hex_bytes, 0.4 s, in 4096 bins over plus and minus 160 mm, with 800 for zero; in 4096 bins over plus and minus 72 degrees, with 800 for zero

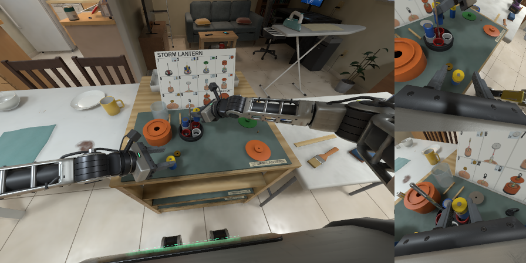R -3 407 445, -63 58 52, 63 -1 78, 32. L -111 419 225, 63 62 47, 59 0 -81, 59. Base. Head -6 51. Camera 1326, 0 78 63, 100 0 0

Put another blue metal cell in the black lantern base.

7907B0863800800800FFD80080080080080080076A800800800800800
